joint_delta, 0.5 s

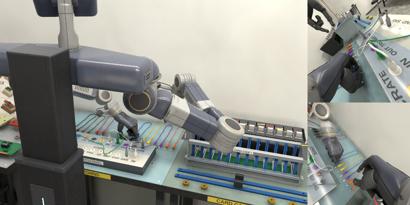R joints 73 66 -84 114 73 -67 12, 439 -190 158, -8 16 -98, 88 47 0, 12, tips 15 28 125, 15 65 126, 6 44 74, -10 40 66, -21 39 59. L joints 28 71 -110 80 112 -37 -58, 439 -22 9, 0 -10 -100, 3 99 -10, 6, tips 18 -32 106, 18 -62 108, 7 -43 75, -10 -40 66, -21 -39 60. Torso joints 560. Base. Camera -829 -551 787, 88 28 -39, 31 -95 1

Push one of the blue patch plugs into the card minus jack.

R500501502497502500497501t500500500i500501500m500500500r500500499l501500499 L499484495490497510488501t500500500i500500500m500499500r500500499l500500500 T499
